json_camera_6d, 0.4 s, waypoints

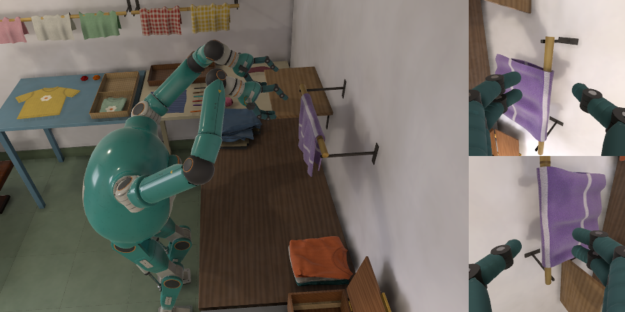R 148 -172 1331, 87 31 38, -48 69 55, 59, tips 0 -39 145, 12 37 146, -12 38 146. L 130 -298 1468, 87 32 37, 49 -68 -54, 59, tips 0 39 146, 12 -38 147, -12 -38 147. Base. Camera 2170, -5 -74 -67
{"right": {"position": [0.148, -0.172, 1.331], "rotation": [0.095, 0.660, -0.746, -0.480, 0.686, 0.546], "gripper": 0.059, "thumb": [0.000, -0.039, 0.145], "index": [0.012, 0.037, 0.146], "middle": [-0.012, 0.038, 0.146]}, "left": {"position": [0.130, -0.298, 1.468], "rotation": [-0.077, -0.655, 0.751, 0.488, -0.682, -0.545], "gripper": 0.059, "thumb": [0.000, 0.039, 0.146], "index": [0.012, -0.038, 0.147], "middle": [-0.012, -0.038, 0.147]}, "base": [0.000, 0.000, 0.000]}

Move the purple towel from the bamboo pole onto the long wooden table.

{"right": {"position": [0.148, -0.172, 1.332], "rotation": [0.094, 0.659, -0.746, -0.480, 0.687, 0.546], "gripper": 0.060, "thumb": [0.000, -0.039, 0.145], "index": [0.012, 0.038, 0.146], "middle": [-0.012, 0.038, 0.146]}, "left": {"position": [0.130, -0.299, 1.469], "rotation": [-0.076, -0.655, 0.752, 0.488, -0.682, -0.544], "gripper": 0.060, "thumb": [0.000, 0.039, 0.146], "index": [0.012, -0.038, 0.147], "middle": [-0.012, -0.038, 0.147]}, "base": [0.010, -0.028, -0.013]}
